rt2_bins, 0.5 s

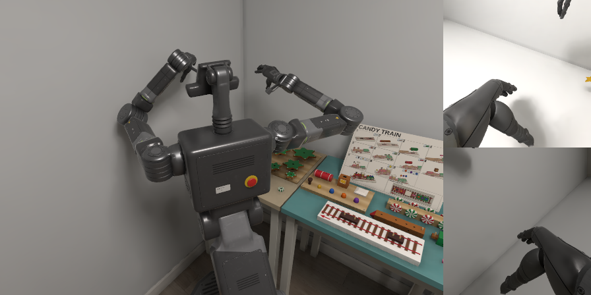R 492 -410 1320, 83 -6 -55, 55 27 79, 96, tips 15 -12 123, 21 106 124, 4 106 125, -13 107 122, -28 104 102. L 513 -11 1415, 74 7 -67, -54 66 -52, 96, tips 15 12 123, 21 -106 124, 4 -106 125, -13 -107 122, -28 -104 102. Base. Camera -709 231 1670, 83 -27 -49, -33 -94 -6

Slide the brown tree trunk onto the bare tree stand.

0 113 131 73 179 239 121 0 128 128 128 128 128 128 128 128 128 128 128 128 128 128 128 128 128 128 128 128 128 0 128 128 128 128 128 128 128 128 128 128 128 128 128 128 128 128 128 128
